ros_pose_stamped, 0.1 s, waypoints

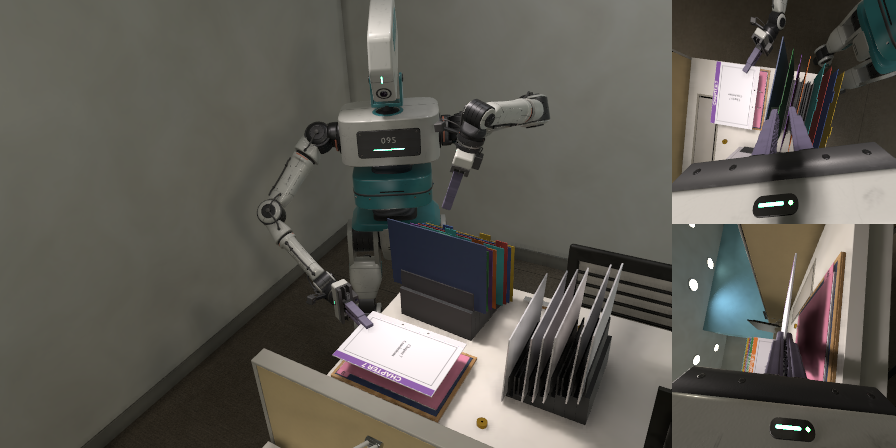R 609 -70 830, 81 58 -1, -1 0 -100, 3. L 490 167 1158, -5 -29 -96, -98 21 -1, 20. Base. Camera 1846 84 1891, -86 -14 -50, -11 99 -11
right_pose: {position: {x: 0.6090, y: -0.0698, z: 0.8301}, orientation: {x: -0.631, y: 0.324, z: -0.321, w: 0.627}}
right_gripper: {position: 0.0031}
left_pose: {position: {x: 0.4895, y: 0.1666, z: 1.1581}, orientation: {x: 0.622, y: -0.769, z: 0.098, w: 0.113}}
left_gripper: {position: 0.0199}
base: {forward: 0.0000, left: 0.0000, turn_left: 0.000}

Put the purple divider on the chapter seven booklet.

right_pose: {position: {x: 0.5964, y: -0.0623, z: 0.8270}, orientation: {x: -0.629, y: 0.322, z: -0.322, w: 0.630}}
right_gripper: {position: 0.0006}
left_pose: {position: {x: 0.4917, y: 0.1724, z: 1.1442}, orientation: {x: 0.573, y: -0.809, z: 0.077, w: 0.107}}
left_gripper: {position: 0.0109}
base: {forward: 0.0001, left: -0.0001, turn_left: 0.000}
